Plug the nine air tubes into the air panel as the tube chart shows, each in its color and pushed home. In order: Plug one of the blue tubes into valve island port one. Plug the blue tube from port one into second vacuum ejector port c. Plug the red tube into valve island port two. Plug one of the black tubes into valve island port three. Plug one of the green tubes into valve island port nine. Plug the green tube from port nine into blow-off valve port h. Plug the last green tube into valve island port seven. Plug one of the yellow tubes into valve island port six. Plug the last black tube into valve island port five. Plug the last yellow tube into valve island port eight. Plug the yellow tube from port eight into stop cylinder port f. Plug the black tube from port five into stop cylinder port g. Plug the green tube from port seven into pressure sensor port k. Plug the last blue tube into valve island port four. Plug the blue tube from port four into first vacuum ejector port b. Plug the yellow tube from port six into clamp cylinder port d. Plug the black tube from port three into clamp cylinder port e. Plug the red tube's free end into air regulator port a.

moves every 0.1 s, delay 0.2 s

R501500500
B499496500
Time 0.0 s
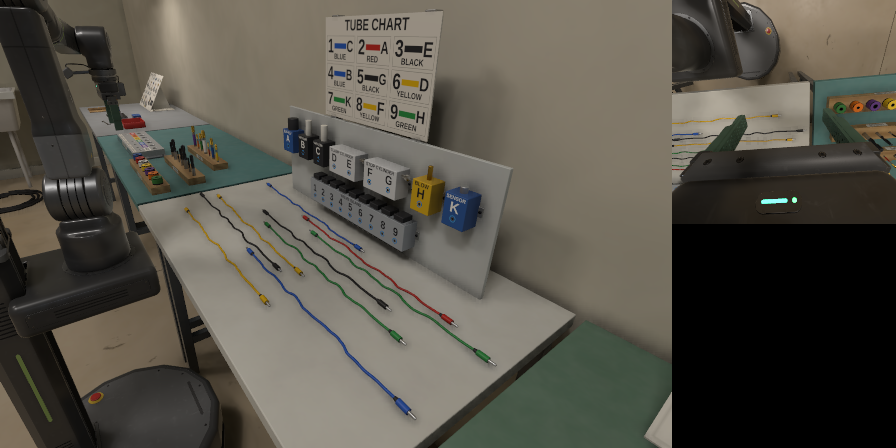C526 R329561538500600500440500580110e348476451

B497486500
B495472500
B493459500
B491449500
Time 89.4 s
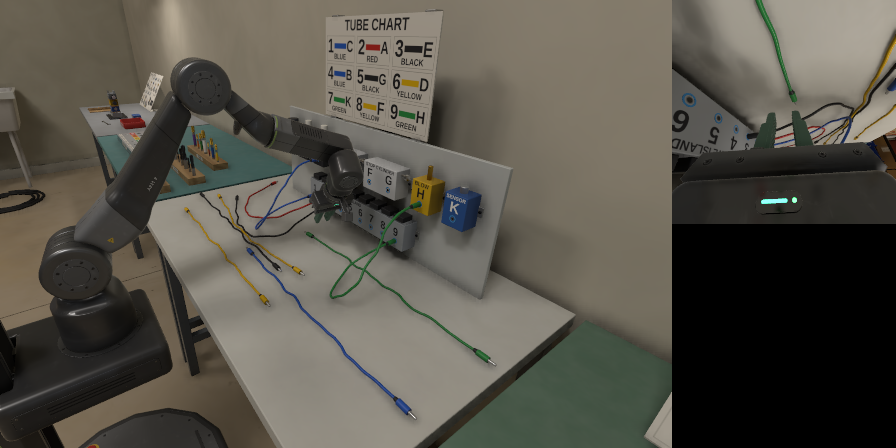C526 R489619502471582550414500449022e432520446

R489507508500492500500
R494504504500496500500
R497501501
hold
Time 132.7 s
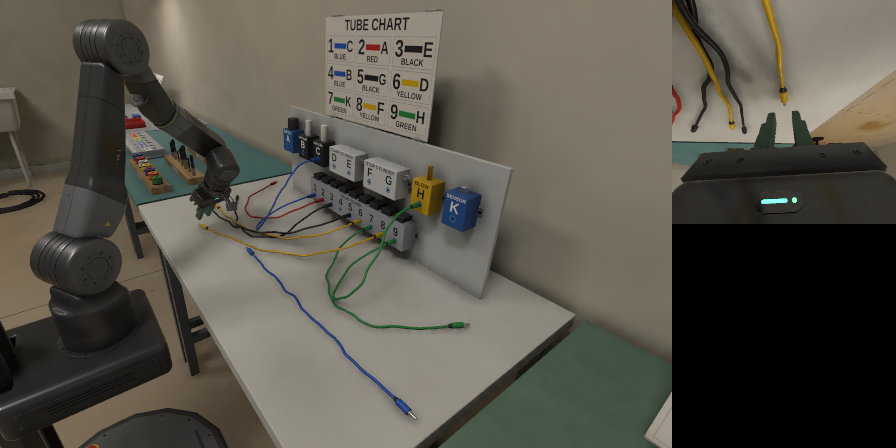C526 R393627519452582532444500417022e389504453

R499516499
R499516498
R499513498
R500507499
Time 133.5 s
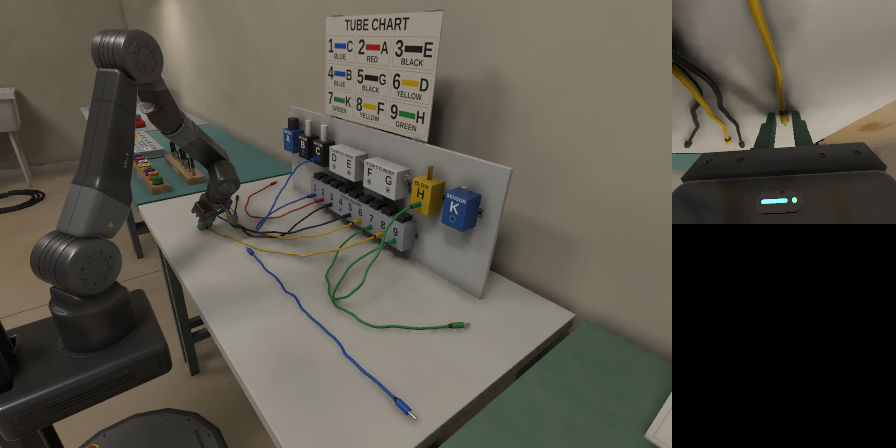C526 R392636518452582532444500417022e392508460

hold
hold
hold
hold
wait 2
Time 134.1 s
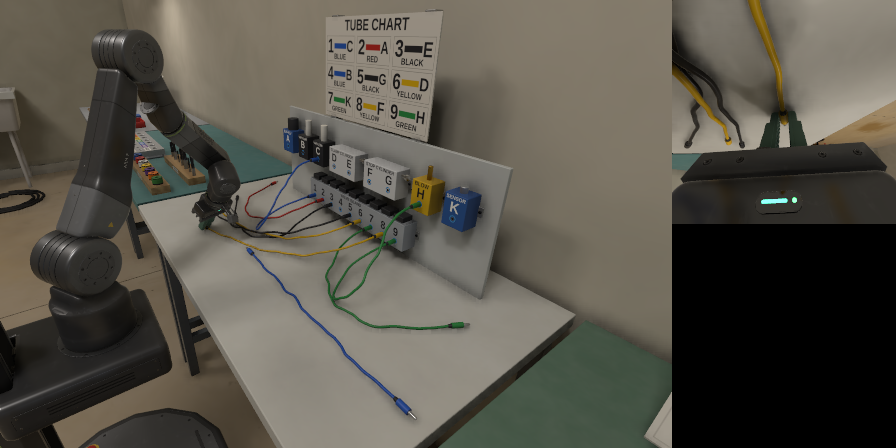C526 R392636518452582532444500417012e392508460

hold
R500492499500502500500
R501483499500505500500
R507476496500509500500
R514473492500513500500
R523476487500516500500
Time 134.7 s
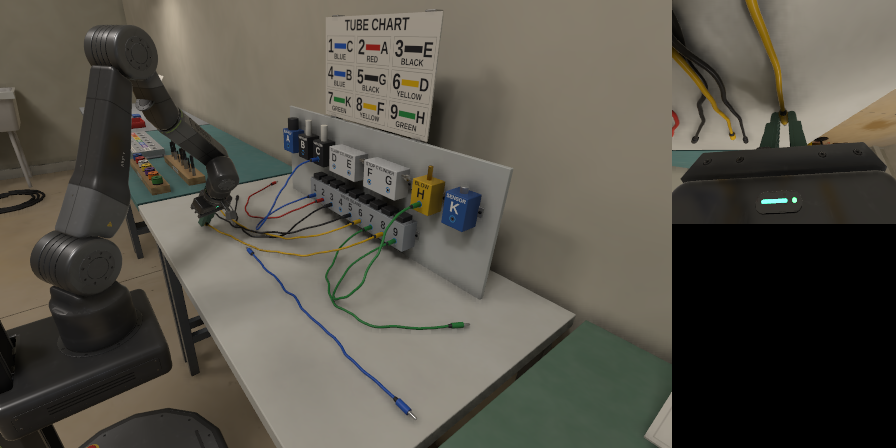C526 R393632518454582534440500420011e390506457

R529480484500518500500
R532483482500518500500
R533483481500518500500
R533483481500518500500
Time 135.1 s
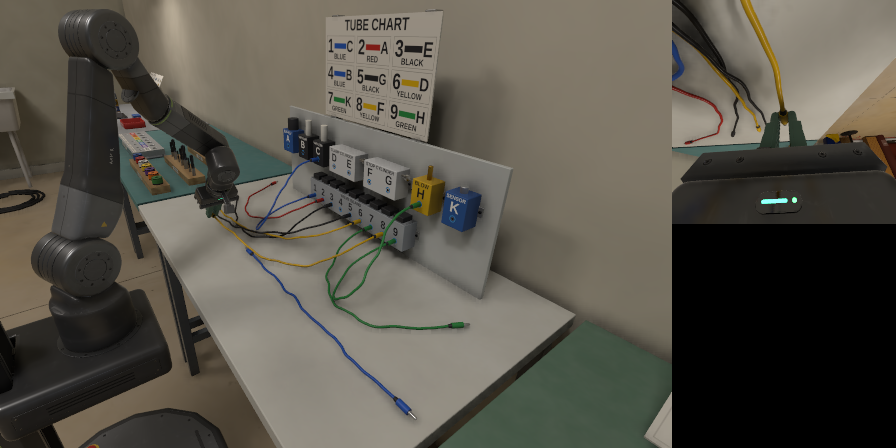C526 R404622513464582545422500437011e388500444

R534483481500518499500
R534484481500518499500
R534484482500519500500
R536484484500519500500
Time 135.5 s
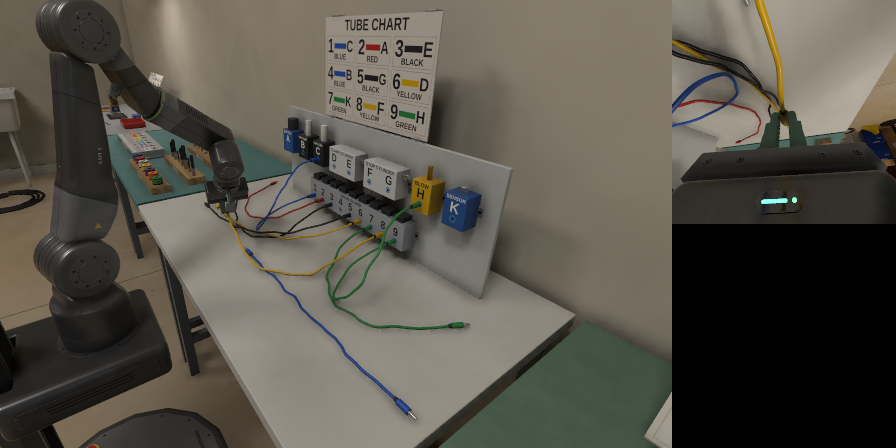C526 R419615505477582553408500460011e387497433

R539483485499518500500
R541484486499518500500
R543484488500518499500
R545483490500518499500
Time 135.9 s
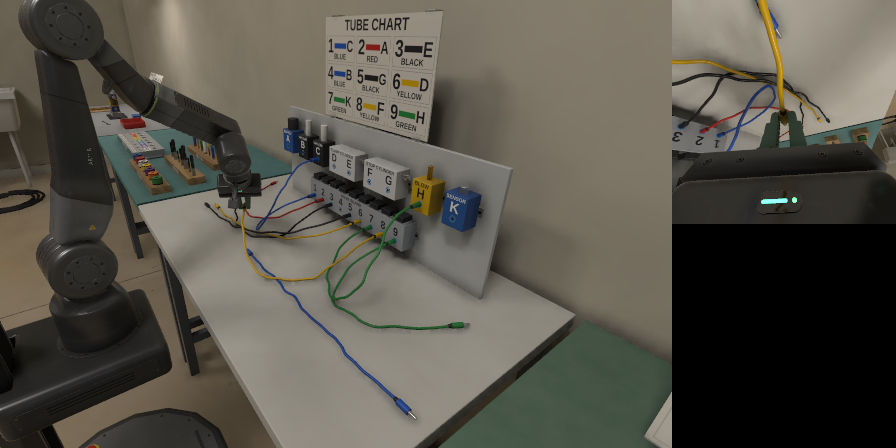C526 R433609499490582557401499484011e385495425

R547483491500518499500
R549484492500518500500
R551484493500518500500
R552484494500518499500
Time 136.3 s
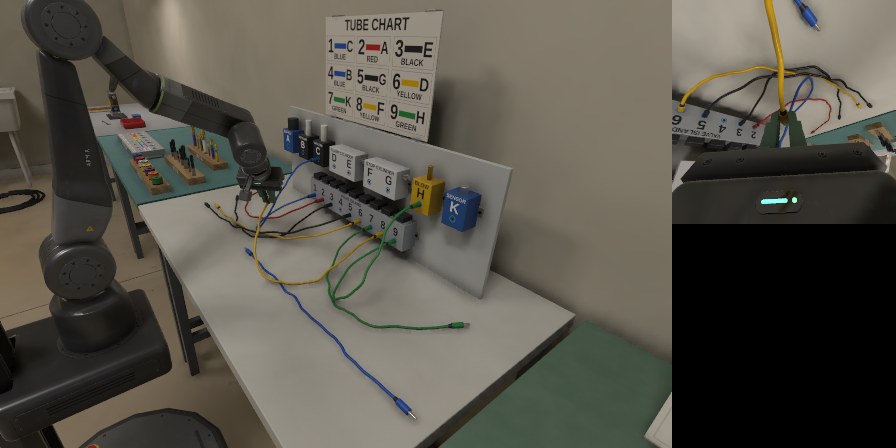C526 R453602495506582557401500511011e386495423

R553484495500518499500
R553484495500518499500
R553484495500518499500
R552484495500518500500
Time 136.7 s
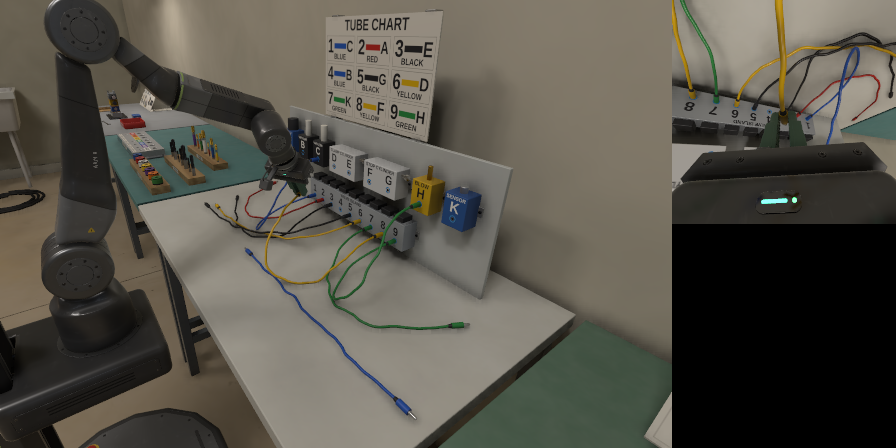C526 R476595492521582554407499537011e392496426

R551485496500518500500
R547488498500517499500
R542492500500516499500
R533498504500515499500
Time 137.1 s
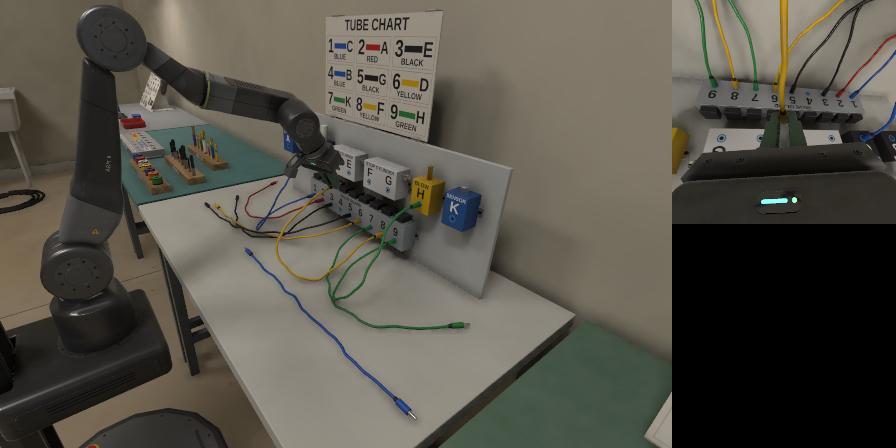C526 R501587491536582545423499563011e401500430

R524503507500513499500
R514504507500509499500
R507503504500505499500
R502502501500502500500
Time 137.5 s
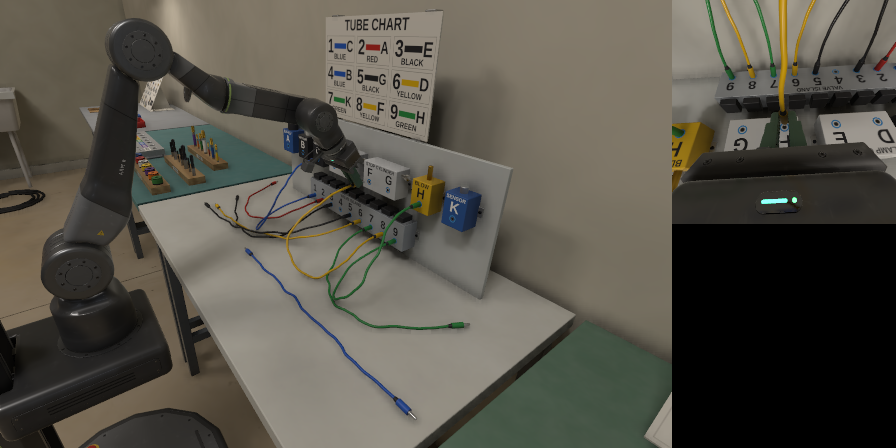C526 R514587492544582537436500577011e409504436

R500500500
hold
hold
hold
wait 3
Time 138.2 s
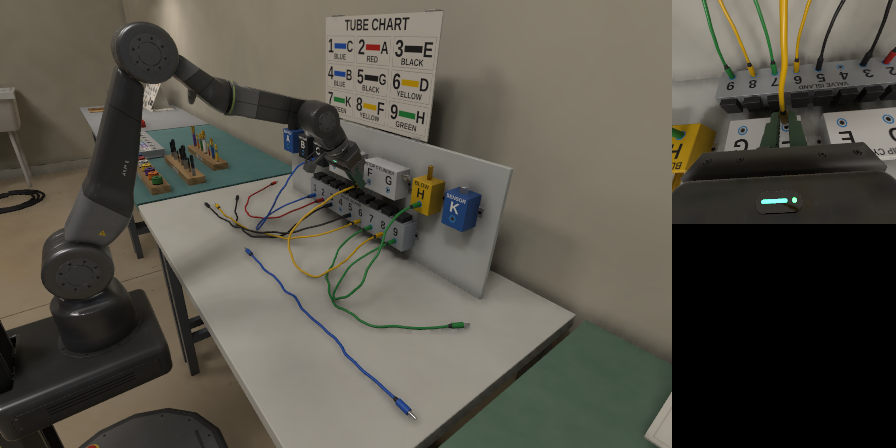C526 R516588494546582535440500580011e411505438

R501499502
R503499504500500499500
R505499505
R507499506
R508499506
R508499507
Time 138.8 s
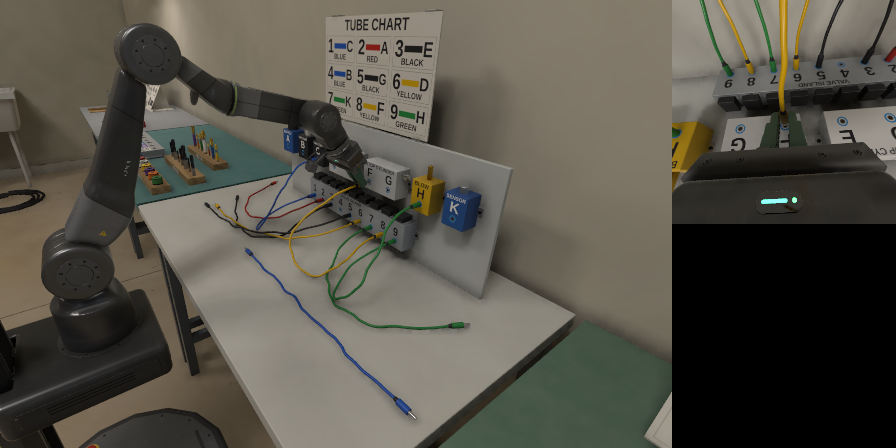C526 R518588495546581535440500580011e412506439

R508499506
R508500506
R507500506
R504499503
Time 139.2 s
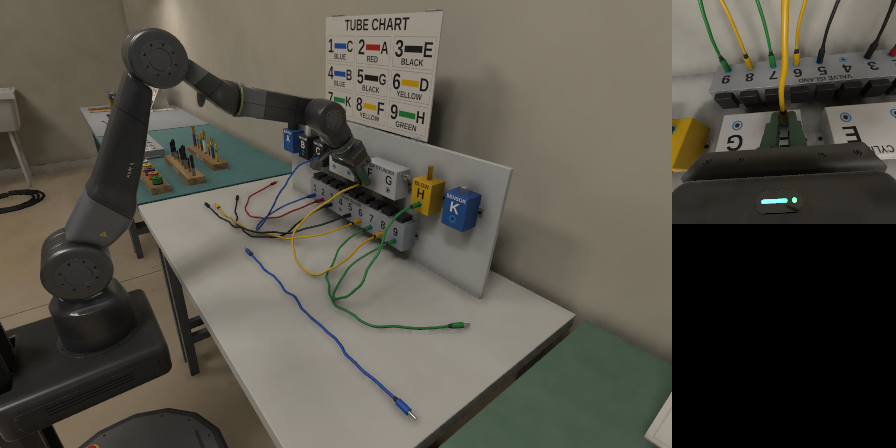C526 R520588497545582534440500580011e415508441

R501499501
R498500499
hold
R498499499
